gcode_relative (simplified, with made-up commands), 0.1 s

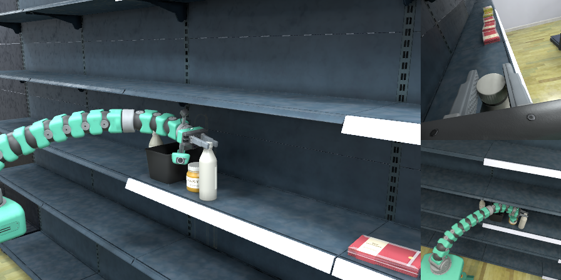R 519 -748 207, -13 -97 -18, -99 13 1, 32. Camera -603 -1616 541, 77 60 -22, 61 -79 0

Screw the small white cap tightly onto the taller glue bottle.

G91 G1 X0.0 Y0.0 Z0.0 A0.0 B0.0 C0.0 S22.5
